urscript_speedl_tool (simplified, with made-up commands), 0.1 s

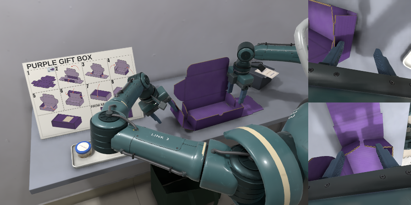R 342 660 876, -1 100 0, 35 0 -94, 71. L 40 658 754, 48 86 19, -80 52 -30, 68. Base. Camera 1569, -1 62 78, 100 1 0

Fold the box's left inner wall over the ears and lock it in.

right: speedl(in_tool([0.000, 0.000, 0.000, 0.00, 0.00, 0.00]), a=5)
right: rq_move(91)
left: speedl(in_tool([0.001, -0.122, 0.112, 0.06, 0.02, -0.02]), a=5)
left: rq_move(96)
set_base([0.000, 0.000, 0.00])
